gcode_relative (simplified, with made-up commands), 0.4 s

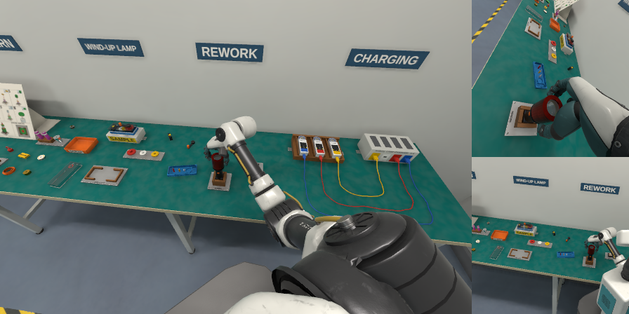R 543 -280 157, 0 0 -100, 88 48 0, 60, tips 15 9 124, 24 84 125, 6 85 125, -10 41 65, -22 39 59. Base. Head -34 47. Camera 57 -49 758, 56 -37 -74, -55 -83 0

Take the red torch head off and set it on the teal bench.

G91 G1 X-0.4 Y-1.2 Z-0.1 A-0.1 B0.3 C-45.2 S60.2
